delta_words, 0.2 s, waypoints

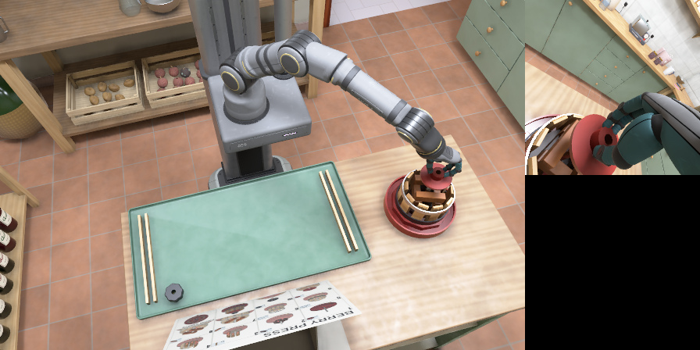R 404 922 558, 1 100 -1, 99 -1 -14, 23, tips 13 21 104, 20 55 105, 5 57 106. Base. Camera 1128, -5 85 52, 100 5 0

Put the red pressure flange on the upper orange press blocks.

R down 9 away 1 tipnear 1 close 15t501512497i500497499m500491496 B500499500
